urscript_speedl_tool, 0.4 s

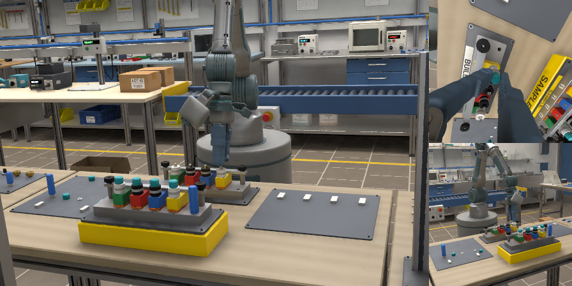R -13 391 1320, -8 98 -19, -33 -21 -92, 18. Base. Camera 496, -2 25 97, 100 6 0

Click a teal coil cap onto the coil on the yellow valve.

speedl(in_tool([0.000, -0.007, 0.024, 0.00, 0.00, 0.00]), a=5)
rq_move(230)
set_base([0.000, 0.000, 0.000])
